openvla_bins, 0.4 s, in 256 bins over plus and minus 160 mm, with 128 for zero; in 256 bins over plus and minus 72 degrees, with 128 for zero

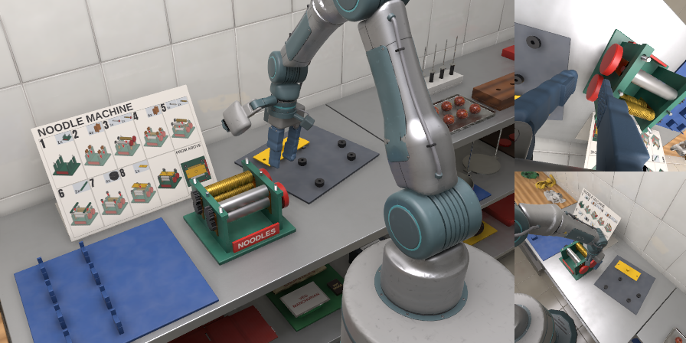R 47 -26 1385, -9 86 50, -74 28 -62, 36. Base. Camera 928, -5 -82 -57

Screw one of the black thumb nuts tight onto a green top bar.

190 140 181 134 101 101 103 128 128 128
